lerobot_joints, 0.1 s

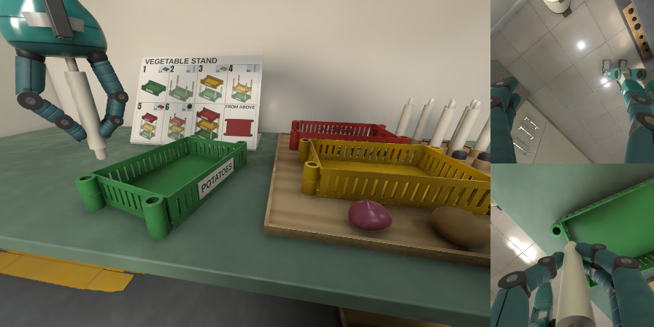R joints 98 41 -68 84 -88 96 -31, 514 -76 992, 0 -2 -100, 7 -100 2, 10, tips 0 -16 145, 12 12 147, -12 11 146. L joints 99 134 -74 115 -66 101 -84, 234 522 1116, 0 0 -100, 0 -100 0, 126, tips 0 75 145, 12 -74 147, -12 -74 147. Torso joints 468. Base. Head -42 24. Camera 176 -62 1052, 68 -61 -41, -67 -74 0
{"right_j1.pos": 97.8, "right_j2.pos": 41.5, "right_j3.pos": -67.9, "right_j4.pos": 84.0, "right_j5.pos": -88.3, "right_j6.pos": 96.0, "right_j7.pos": -30.9, "right_grip.pos": 8, "right_thumb_x.pos": 0.0, "right_thumb_y.pos": -16.2, "right_thumb_z.pos": 144.9, "right_index_x.pos": 11.5, "right_index_y.pos": 11.8, "right_index_z.pos": 146.7, "right_middle_x.pos": -11.5, "right_middle_y.pos": 10.9, "right_middle_z.pos": 146.1, "left_j1.pos": 98.9, "left_j2.pos": 133.9, "left_j3.pos": -73.8, "left_j4.pos": 115.2, "left_j5.pos": -65.9, "left_j6.pos": 100.6, "left_j7.pos": -83.8, "left_grip.pos": 100, "left_thumb_x.pos": 0.0, "left_thumb_y.pos": 75.1, "left_thumb_z.pos": 145.4, "left_index_x.pos": 11.5, "left_index_y.pos": -74.0, "left_index_z.pos": 146.6, "left_middle_x.pos": -11.5, "left_middle_y.pos": -74.0, "left_middle_z.pos": 146.5, "t1.pos": 468.0, "forward.pos": 0.0, "left.pos": 0.0, "turn_left.pos": 0.0, "pan.pos": -42.0, "tilt.pos": 24.0}

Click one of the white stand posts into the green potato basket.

{"right_j1.pos": 99.1, "right_j2.pos": 37.5, "right_j3.pos": -68.4, "right_j4.pos": 79.4, "right_j5.pos": -89.0, "right_j6.pos": 95.6, "right_j7.pos": -31.4, "right_grip.pos": 0, "right_thumb_x.pos": 0.0, "right_thumb_y.pos": 11.0, "right_thumb_z.pos": 130.1, "right_index_x.pos": 11.5, "right_index_y.pos": -10.1, "right_index_z.pos": 135.8, "right_middle_x.pos": -11.5, "right_middle_y.pos": -8.5, "right_middle_z.pos": 137.1, "left_j1.pos": 98.9, "left_j2.pos": 133.9, "left_j3.pos": -73.8, "left_j4.pos": 115.2, "left_j5.pos": -65.8, "left_j6.pos": 100.6, "left_j7.pos": -83.7, "left_grip.pos": 100, "left_thumb_x.pos": 0.0, "left_thumb_y.pos": 75.1, "left_thumb_z.pos": 145.4, "left_index_x.pos": 11.5, "left_index_y.pos": -74.0, "left_index_z.pos": 146.6, "left_middle_x.pos": -11.5, "left_middle_y.pos": -74.0, "left_middle_z.pos": 146.5, "t1.pos": 468.1, "forward.pos": 0.0, "left.pos": 0.0, "turn_left.pos": 0.0, "pan.pos": -42.0, "tilt.pos": 24.0}
